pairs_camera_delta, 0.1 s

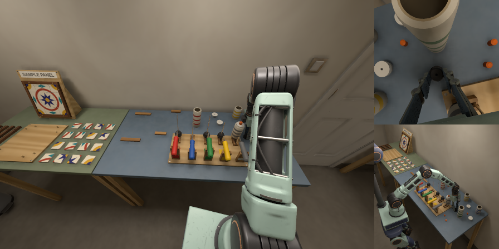R 405 64 832, 21 69 69, -5 72 -70, 35. Base. Camera 675, 0 -70 -72

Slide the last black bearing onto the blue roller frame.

rotation rx=+0.1 ry=-0.1 rz=-0.1 grip=-11 | base forward=+0 left=+0 turn_left=+0.0
